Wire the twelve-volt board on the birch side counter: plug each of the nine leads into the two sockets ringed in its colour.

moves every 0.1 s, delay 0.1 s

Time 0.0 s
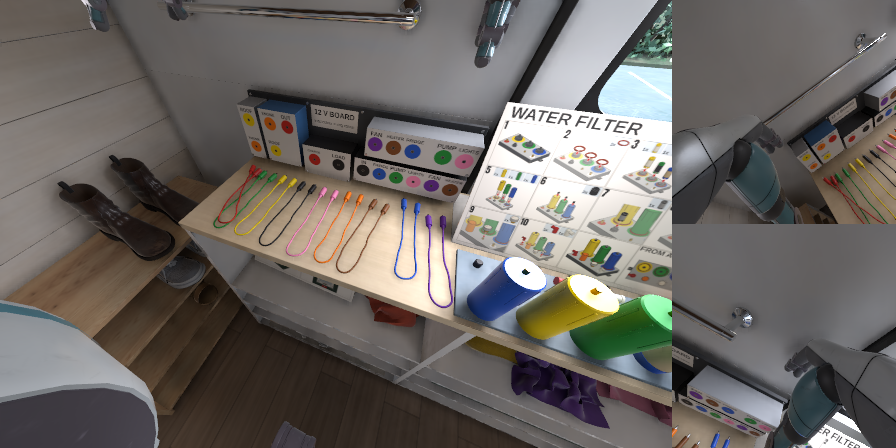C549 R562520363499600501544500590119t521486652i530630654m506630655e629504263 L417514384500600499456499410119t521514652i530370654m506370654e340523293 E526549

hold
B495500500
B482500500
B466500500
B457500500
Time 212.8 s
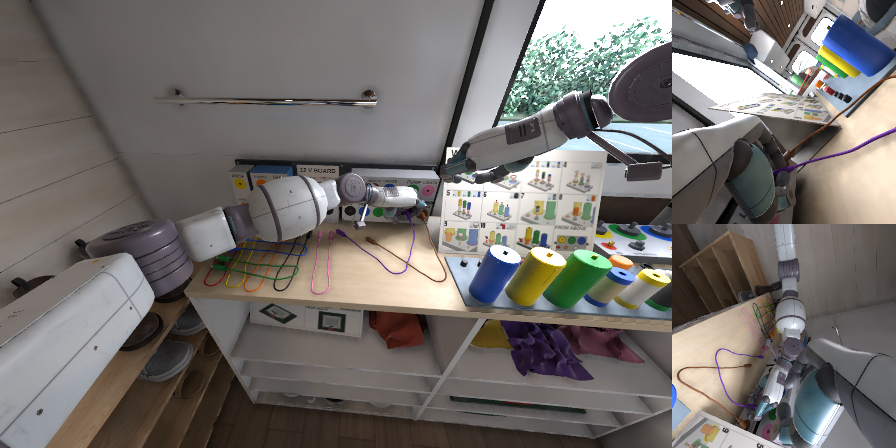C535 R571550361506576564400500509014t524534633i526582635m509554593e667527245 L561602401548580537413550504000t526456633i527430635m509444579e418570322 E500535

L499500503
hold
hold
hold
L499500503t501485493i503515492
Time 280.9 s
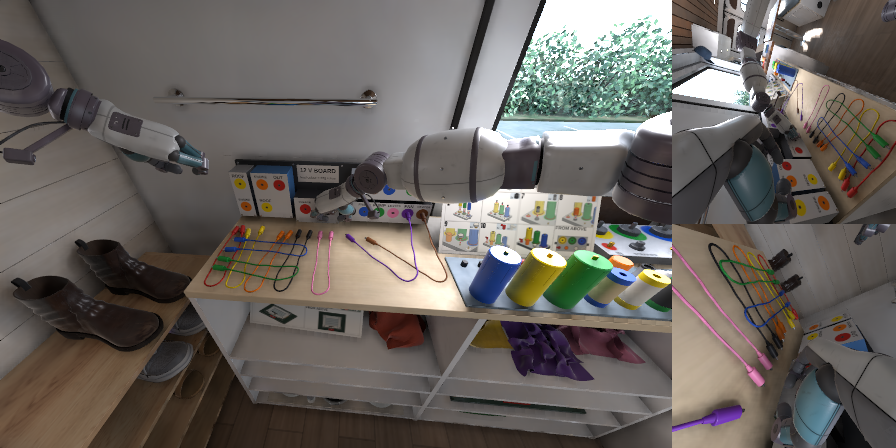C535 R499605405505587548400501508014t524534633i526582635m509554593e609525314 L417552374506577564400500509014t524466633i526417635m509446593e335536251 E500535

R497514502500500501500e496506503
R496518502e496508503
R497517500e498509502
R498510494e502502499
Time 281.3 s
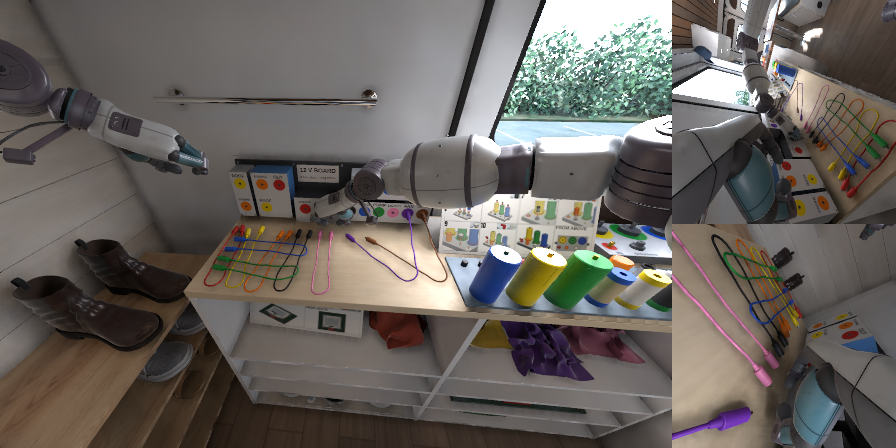C535 R498611405504587548400500508014t524534633i526582635m509554593e608528315 L417552374506577564400500509014t524466633i526417635m509446593e335536251 E500535

R499505487e503496498
R499501483e506493496
R499501481e506493496
R499501481e508495495
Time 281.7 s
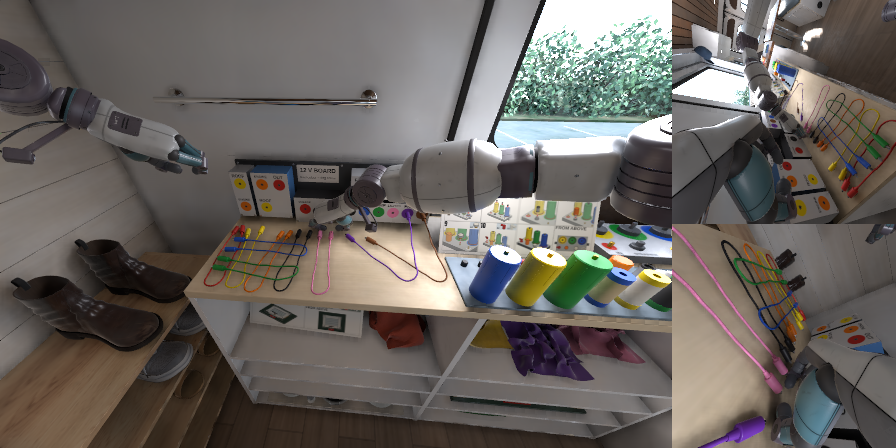C535 R497612399504587549400499509013t524534633i526582635m509554593e609526314 L417552374506577564400500509014t524466633i526417635m509446593e335536251 E500535

R499501481e506495496
R499501482500500500500e506495496
R498501481
R498501481i500501500
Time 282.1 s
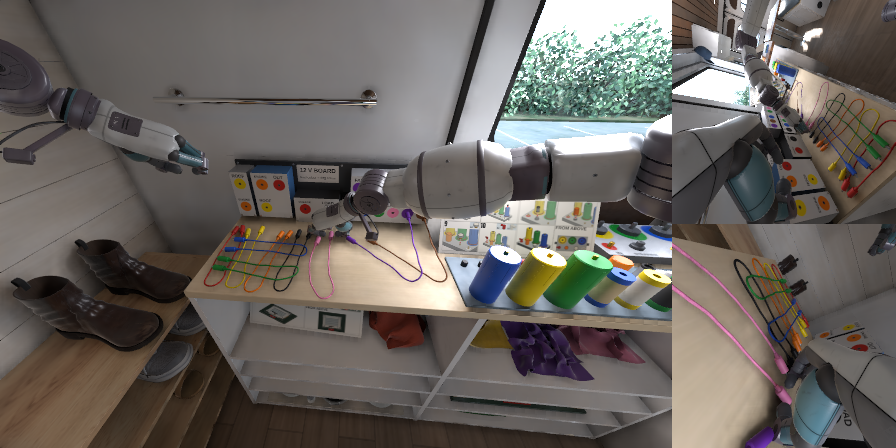C535 R497612393504587549400499508013t524534633i526582635m509554593e611524312 L417552374506577564400500509014t524466633i526417635m509446593e335536251 E500535

R498501483
R500501489i500501501
R500501497
R500501504t501500500
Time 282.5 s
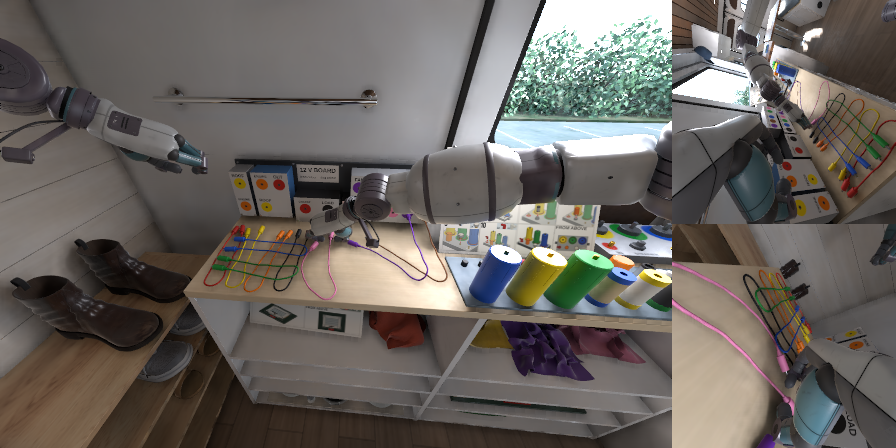C535 R496612387504587549400499509014t524534633i526583635m509554593e614524311 L417552374506577564400500509014t524466633i526417635m509446593e335536251 E500535

R500501508
R501501507
hold
hold
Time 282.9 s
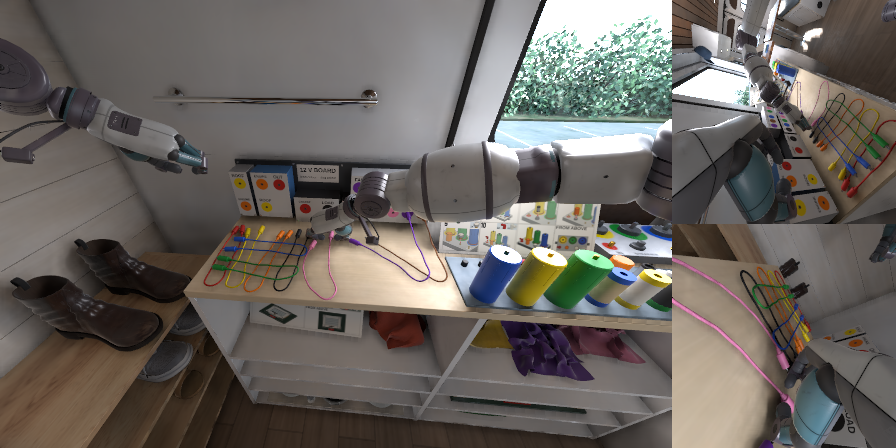C535 R496612389504587549400499508014t525534633i526582635m509554593e613524311 L417552374506577564400500509014t524466633i526417635m509446593e335536251 E500535

R501501502498500500500
R501502503495500500500e495495502
R501503505490500501500e494498503
R502504507487500501500e493507505
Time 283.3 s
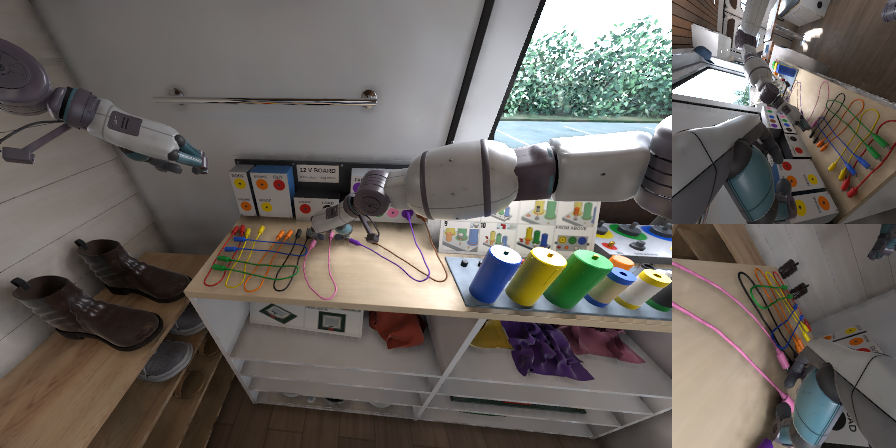C535 R497612390503590543400499508014t525534633i526582635m509554593e612523312 L417552374506577564400500509014t524466633i526417635m509446593e335536251 E500535

R502505508485500501500
R502506508484500501500t499500500
R502506507486500501500
R501506505490500500500
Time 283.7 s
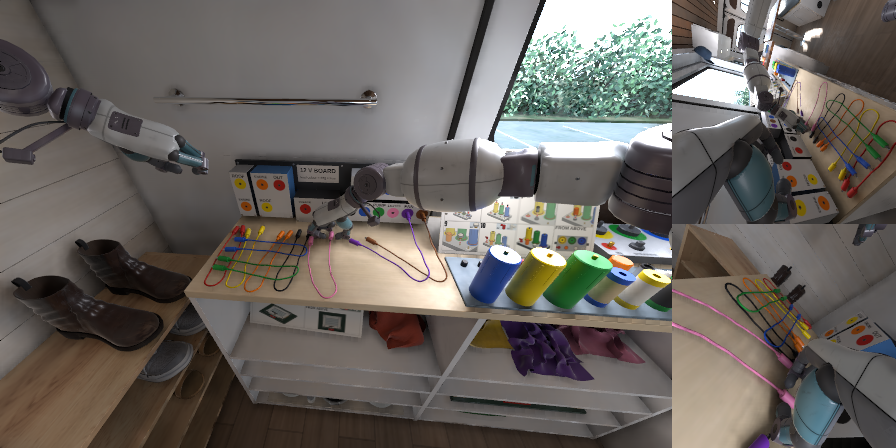C535 R497613391501597523400499508013t524534633i526581634m509554593e609531314 L417552374506577564400500509014t524466633i526417635m509446593e335536251 E500535

R501506504494500500500i499501502
R501506503496500500500i499502502
hold
R501505502499500499500t500501500i499501502
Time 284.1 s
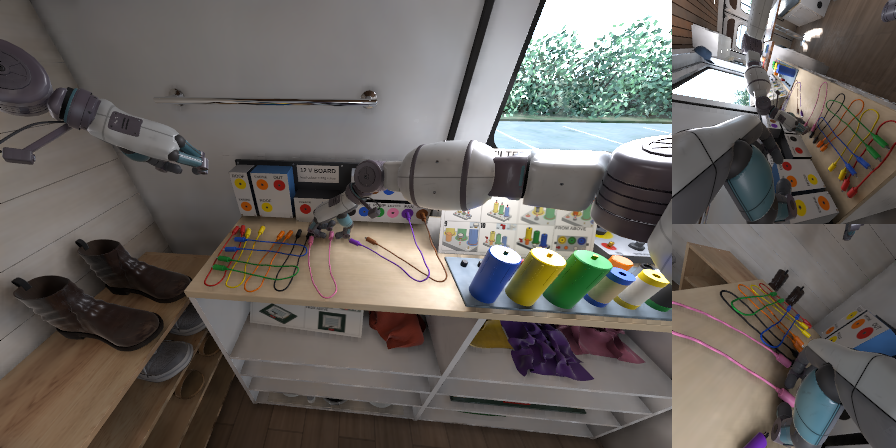C535 R497613392500599517400498508013t524535633i526581634m509554593e608534315 L417552374506577564400500509014t524466633i526417635m509446593e335536251 E500535

R501505502t500505501i500497502
hold
Rt500504500i500497501
Ri500496501
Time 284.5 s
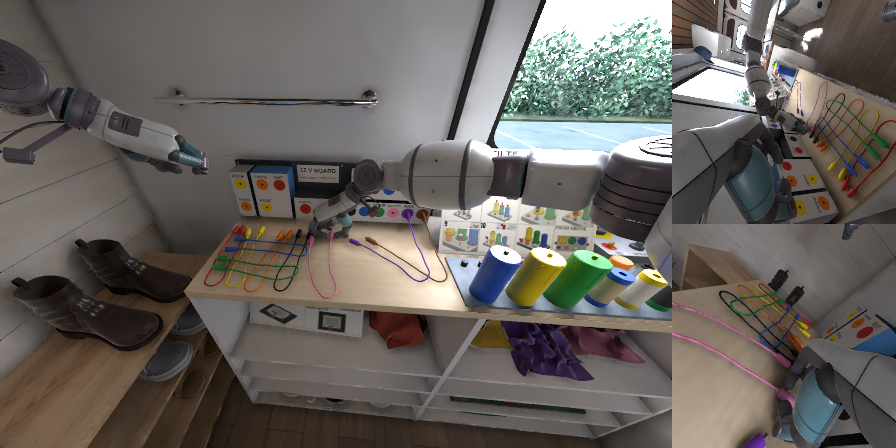C535 R497613392500599517400499508007t524539634i526578634m509554593e608534316 L417552374506577564400500509014t524466633i526417635m509446593e335536251 E500535

hold
Rt500502500i500497501
Rt500503500i500497501
hold
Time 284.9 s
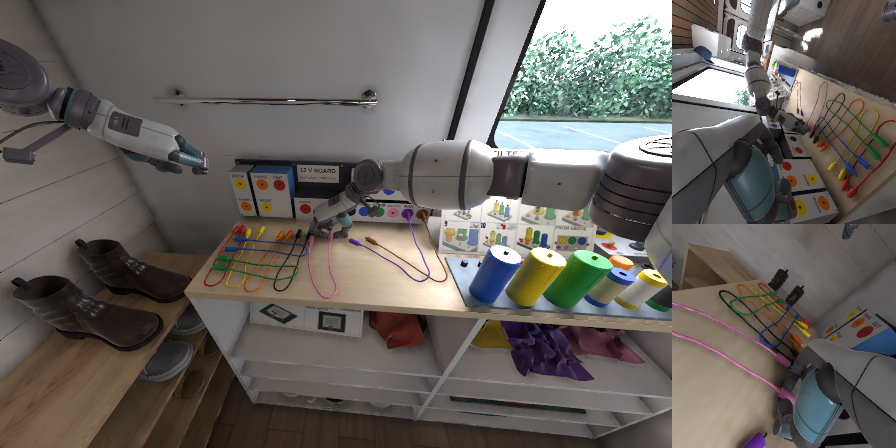C535 R497613392500599516400499508004t524541633i527575634m509554593e608534316 L417552374506577564400500509014t524466633i526417635m509446593e335536251 E500535

Rt500503500i500497501
Rt501500500i500501501m500500499
Rt501502499i500499500m500500497
Rt501503498i501497499m500499496
Rm500500496
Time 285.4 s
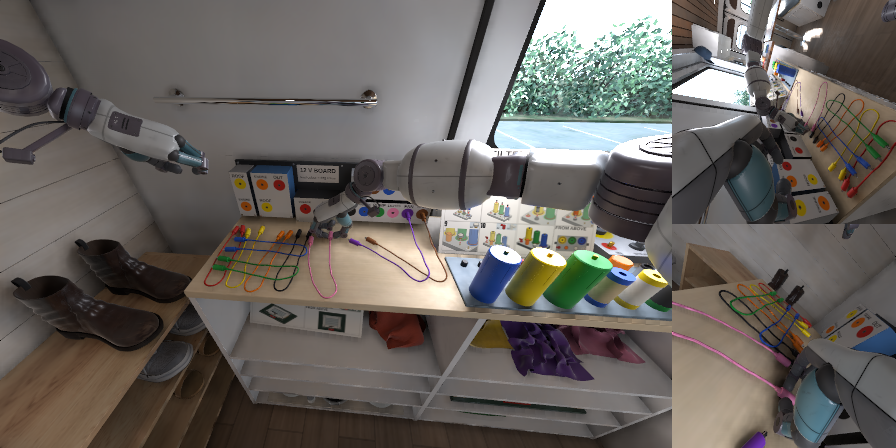C535 R497613392500599516400499508002t524542633i527574634m509554592e608534316 L417552374506577564400500509014t524466633i526417635m509446593e335536251 E500535

Rt500504499i500496500m500500496
Rm500500496
Rm500500496
Rt500503499i500497500
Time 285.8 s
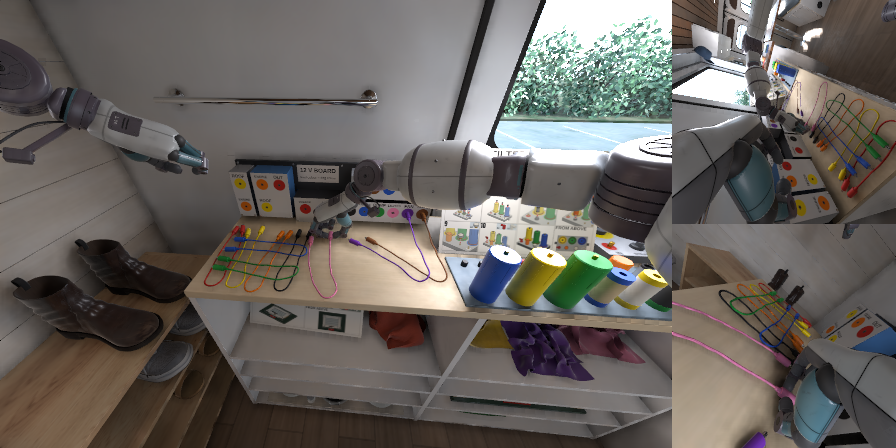C535 R497613392500599517400499508000t524543633i527573634m509554586e608534316 L417552374506577564400500509014t524466633i526417635m509446593e335536251 E500535

R501504501t500501500i500499500m500500501
R501502501t500499500i500500499m500500503
R501501501i500501500
R501500500t500498500i500501500
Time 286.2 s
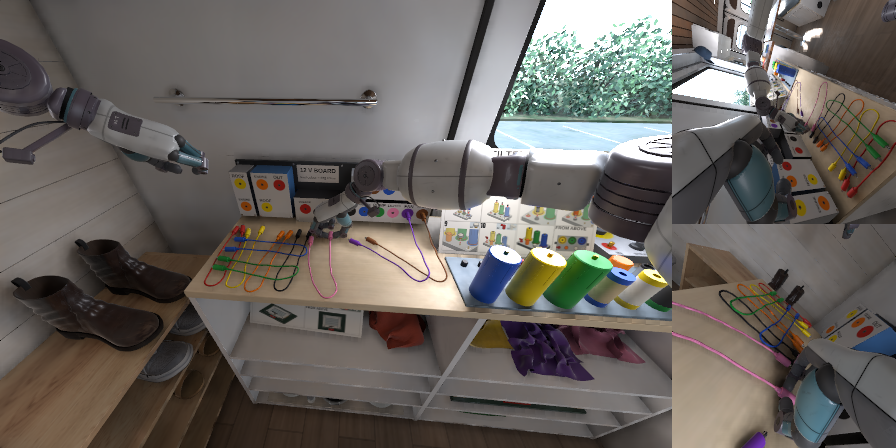C535 R497613392501599516400499508001t524542633i527574633m509554587e608534315 L417552374506577564400500509014t524466633i526417635m509446593e335536251 E500535

R500499498501499499500i500501500e501495499
R499499496501497499500t500496500i499503500e499494500
R498501496t501493500i499507501m500500502e498498501
R498503497m500500504
